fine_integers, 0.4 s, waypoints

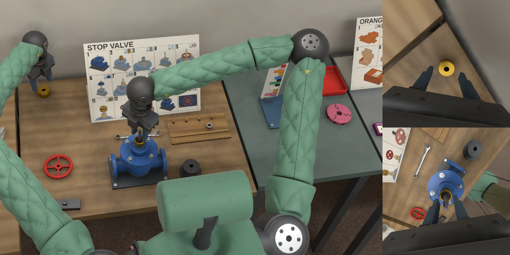R 577 21 1001, 0 0 -100, -79 -62 0, 32. L 1005 291 841, 1 0 -100, 59 -80 0, 62. Base. Camera -459 309 2437, 56 -25 -79, -29 -95 10
57680,2142,100103,28231,-13746,-12,3217,100487,29112,84120,-29828,-9830,-98,6166,0,0,0

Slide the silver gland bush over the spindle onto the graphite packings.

58383,408,104540,28553,-13051,-1,3217,100435,29103,84177,-29830,-9830,-106,6166,5,-1,-1
